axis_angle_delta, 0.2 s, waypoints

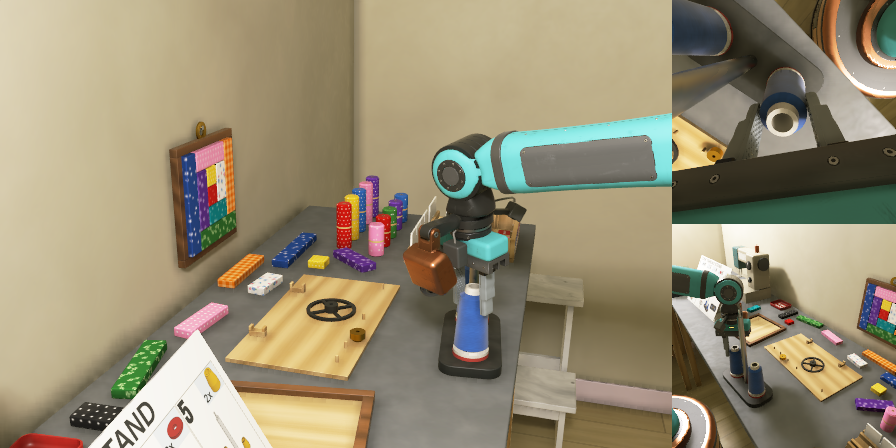R 436 -97 111, -4 -12 -99, -95 31 0, 46. Base. Camera 30 867 572, 54 -78 -31, -82 -57 0

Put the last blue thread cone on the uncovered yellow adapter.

position: 0.0 0.0 -0.1; rotation: 0.39 0.92 -0.02 0.1; gripper: 6.0
base: 0.0 0.0 0.0
